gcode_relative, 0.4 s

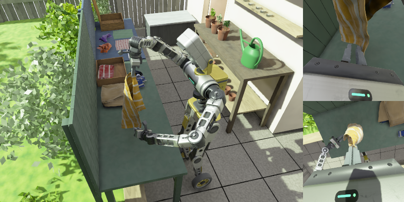R 497 -66 1350, 17 -5 -98, -14 -99 2, 2. L 536 38 956, 23 -88 -41, -91 -5 -40, 15. Base. Camera 747 1034 2112, -24 -71 -66, -94 34 -3

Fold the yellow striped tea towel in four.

T1 G91 G1 X0.0 Y0.0 Z0.0 A0.0 B0.0 C0.0 S0.0
T2 G91 G1 X0.4 Y0.3 Z-0.2 A0.0 B0.0 C0.0 S0.1
